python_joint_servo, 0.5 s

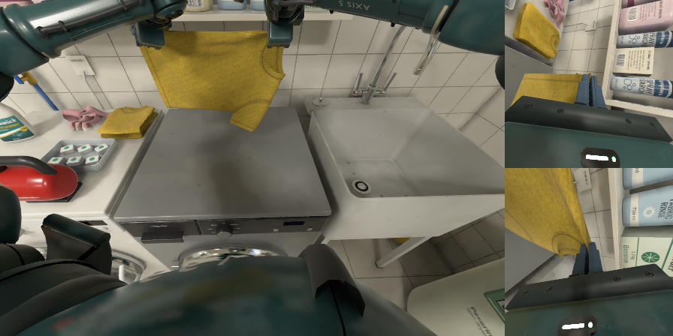R joints 114 -8 -100 56 -112 53 -30, 658 145 351, 82 27 -50, 47 17 87, 4. L joints 108 56 -93 97 32 -107 -25, 553 462 357, 43 82 -38, 47 15 87, 3. Torso joints 390. Base. Head 18 47. Camera 105 24 467, 65 21 -74, 31 -95 0
right.servo_j([1.985, -0.134, -1.754, 0.981, -1.959, 0.921, -0.527])
right.gripper.move(0.004)
left.servo_j([1.891, 0.973, -1.617, 1.692, 0.556, -1.872, -0.439])
left.gripper.move(0.003)
torso.move(0.390)
base.move(0.000, 0.000, 0.000)
head.move(0.310, 0.826)

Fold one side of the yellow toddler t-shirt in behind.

right.servo_j([1.928, -0.198, -1.758, 0.813, -1.978, 0.808, -0.616])
right.gripper.move(0.000)
left.servo_j([1.863, 0.933, -1.627, 1.604, 0.496, -1.823, -0.399])
left.gripper.move(0.000)
